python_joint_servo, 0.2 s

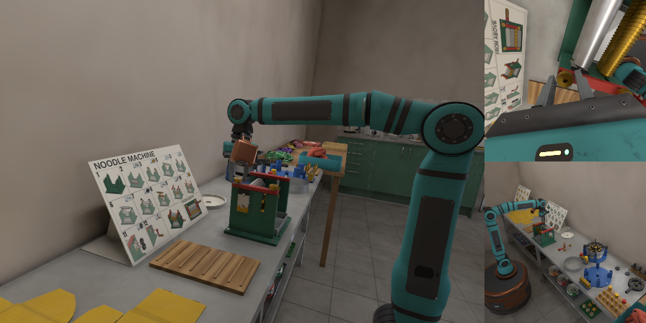R joints 10 -4 100 0 84 -127, 607 -92 198, 0 0 -100, -89 -46 0, 37. Base. Camera 333 782 455, 28 -94 -21, -95 -30 8
arm.servo_j([0.166, -0.075, 1.752, -0.002, 1.458, -2.219])
arm.gripper.move(0.037)
base.move(0.000, 0.000, 0.000)

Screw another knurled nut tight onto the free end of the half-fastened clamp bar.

arm.servo_j([0.166, -0.072, 1.749, -0.002, 1.467, -2.734])
